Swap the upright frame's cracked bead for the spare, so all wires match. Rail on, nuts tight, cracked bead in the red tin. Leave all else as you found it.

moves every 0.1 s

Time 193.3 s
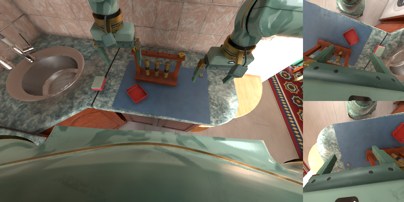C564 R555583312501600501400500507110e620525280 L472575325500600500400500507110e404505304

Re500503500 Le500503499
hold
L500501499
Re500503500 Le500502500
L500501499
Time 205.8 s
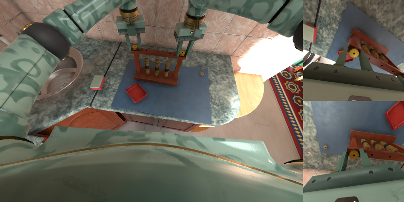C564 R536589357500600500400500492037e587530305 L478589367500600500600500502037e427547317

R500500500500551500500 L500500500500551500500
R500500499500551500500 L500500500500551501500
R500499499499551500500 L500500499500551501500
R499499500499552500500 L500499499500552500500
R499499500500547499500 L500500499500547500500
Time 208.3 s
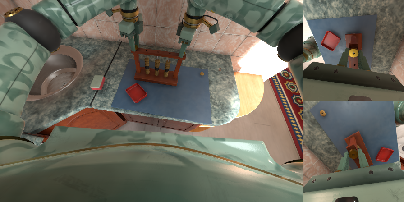C564 R535589357500600500459500409027e586538305 L479590366500600500547500588027e425541317

R501499498500446500500 L497498500500445500500
R501499498501445500500 L497498499501446500500
R501500498501445500500 L497498499500446500500
R501500499501446500500 L497498499500446500500
R501500499501446500500 L498498499500445500500
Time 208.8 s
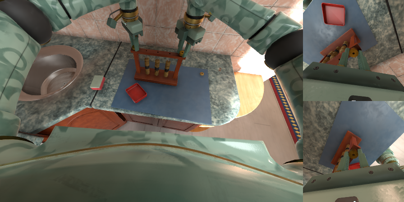C564 R535588356500600500565500424027e585545305 L479590367501600500440500580027e425535317

R501500499501445500500 L498498499500445500500
R501500499501445501500 L498498499500446500500
R501500499501446501500 L498498499500446500500
R501500499501446501500 L498498498500446500500
R500500499501446501500e494517498 L499498498500446500500
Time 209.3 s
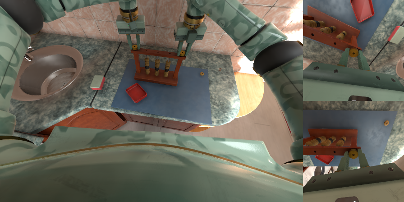C564 R535588356500600500599500517027e583551305 L478590367500600500401500490027e425528317

R500500499501446501500 L499498498500446499500
R500500499501451501500e497508499 L499498498500451499500
R500500499500471501500 L500498498500471500500
L500498498500490500500
R500500498500499500500
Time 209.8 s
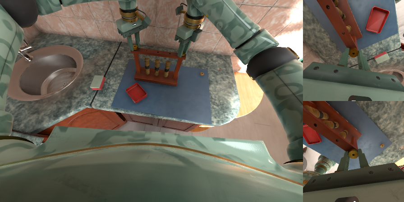C564 R535589357500600500575500567027e581555304 L478590367500600500422500438027e426524316

L500498498
hold
hold
R500500499500500500510 L500498499500500500510
hold
hold
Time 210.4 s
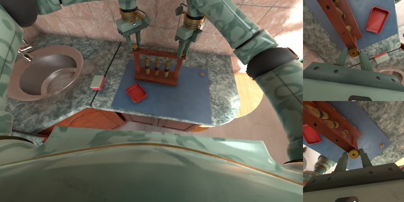C564 R536589357500600500574500567037e581555304 L478590367500600500422500438037e426524317

hold
R500499499500505500500 L500500499500505500500
R500499499500524500500 L500500499500524500500
R500499500500543500500 L500499499500543500500
R500499500500550500500 L500500499500550501500
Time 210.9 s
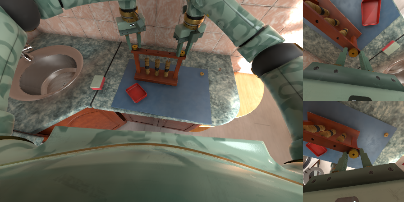C564 R535589357500600500596500528037e583553305 L478589367500600500403500478037e425526317

R500499499499551500500 L500500499500551501500
R500499499499551500500 L499500500500551501500
R500499500500551500500 L499500500500551500500
R500499500500551500500 L500500499500551500500
R500499499499551500500 L500500499500551501500
